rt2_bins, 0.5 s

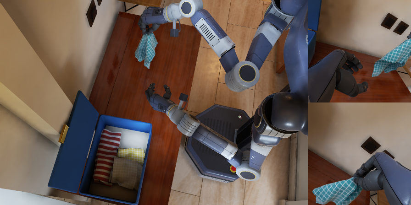R 572 -107 307, 24 0 -97, 97 0 24, 0, tips 14 42 124, 22 52 126, 5 53 126, -12 47 122, -27 49 109. L 472 64 178, 16 -87 -47, -98 -18 0, 36, tips 15 -22 124, 21 -73 125, 4 -74 125, -12 -73 122, -28 -75 109. Base. Camera 401 558 1233, 7 -37 -93, -97 -23 2

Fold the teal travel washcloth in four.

0 128 128 138 128 128 128 255 128 128 128 128 128 128 128 128 128 128 128 128 128 128 128 142 109 117 109 125 131 161 128 130 128 128 128 128 128 128 128 128 128 128 128 128 128 128 128 128
